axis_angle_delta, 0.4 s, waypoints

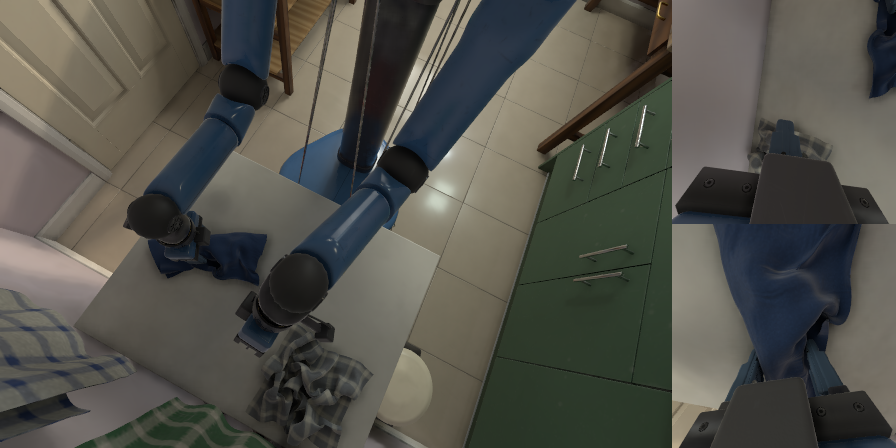R 577 -164 795, 0 0 -100, 88 47 0, 55. L 681 61 931, 49 -21 -85, -86 1 -50, 0. Base. Camera 605 140 1521, -30 -6 -95, -45 89 8

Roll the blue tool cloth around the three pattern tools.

right position: 0.2 0.1 0.0; gripper: 5.1
left position: 0.0 0.0 0.0
base: 0.0 0.0 0.0
